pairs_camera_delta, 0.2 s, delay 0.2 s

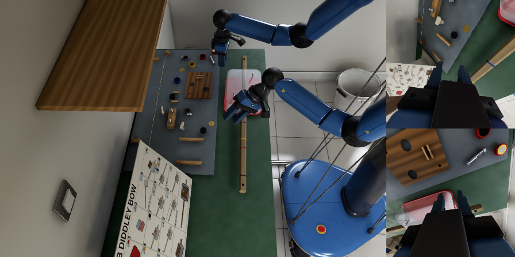R 134 -308 1517, 8 59 80, 26 -79 56, 33. L 144 -39 1267, -58 60 56, 79 23 57, 40. Base. Camera 1142, -8 -59 -80

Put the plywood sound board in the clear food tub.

R: position x=-1 y=+1 z=+0 rotation rx=+0.1 ry=+0.0 rz=+0.0 | L: position x=-1 y=+1 z=+0 rotation rx=+0.1 ry=+0.0 rz=+0.0 | base forward=+39 left=-75 turn_left=+8.2
